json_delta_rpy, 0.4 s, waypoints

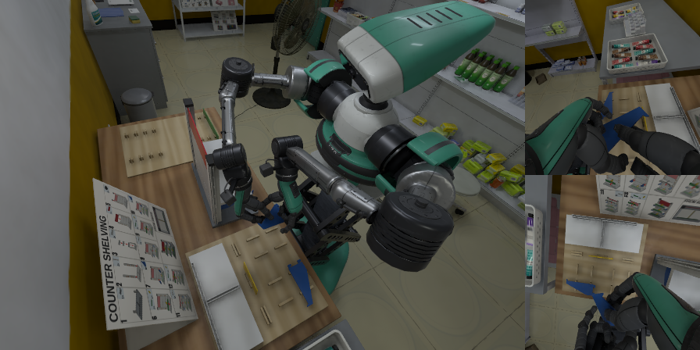R 390 87 994, -69 49 -53, 51 -19 -84, 0, tips 15 39 124, 23 51 125, 7 53 125, -10 43 56, -22 41 51. L 369 87 975, 40 -11 -91, 34 -90 26, 47, tips 15 -5 123, 15 -89 124, 6 -43 74, -10 -40 66, -22 -39 59. Base. Camera 610 374 1582, -36 -56 -75, -89 45 9

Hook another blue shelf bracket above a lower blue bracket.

{"right": {"position": {"x": 0.0, "y": 0.0, "z": 0.3}, "thumb": {"thumb_x": 2.3, "thumb_y": 16.6, "thumb_z": -6.3}, "index": {"index_x": -1.4, "index_y": -7.8, "index_z": -3.9}, "middle": {"middle_x": -1.6, "middle_y": -9.0, "middle_z": -5.0}, "ring": {"ring_x": -0.1, "ring_y": 0.3, "ring_z": -0.2}, "little": {"little_x": 0.4, "little_y": 0.0, "little_z": 0.0}}, "left": {"position": {"x": -1.2, "y": 0.0, "z": 3.7}, "thumb": {"thumb_x": 0.0, "thumb_y": 0.2, "thumb_z": 0.0}, "index": {"index_x": 0.4, "index_y": 0.5, "index_z": -0.7}, "middle": {"middle_x": 0.0, "middle_y": 0.0, "middle_z": 0.1}, "ring": {"ring_x": -0.1, "ring_y": 0.0, "ring_z": 0.1}, "little": {"little_x": 0.4, "little_y": -0.3, "little_z": -0.7}}}
